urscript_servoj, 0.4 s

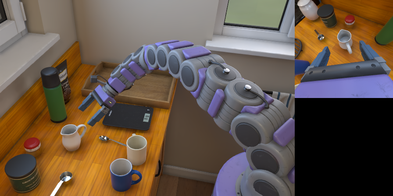R joints 28 26 7 11 53 23 63, 705 -231 148, 51 59 -63, 76 -65 1, 94. Torso joints 267. Base. Camera 208 516 884, 25 -76 -60, -94 -33 3
servoj([0.4949, 0.4580, 0.1210, 0.1908, 0.9262, 0.4046, 1.0988])
rq_move(0)
set_torso([0.267])
set_base([0.000, 0.000, 0.0000])

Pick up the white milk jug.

servoj([0.4834, 0.4819, 0.1006, 0.1596, 0.9168, 0.4134, 1.1550])
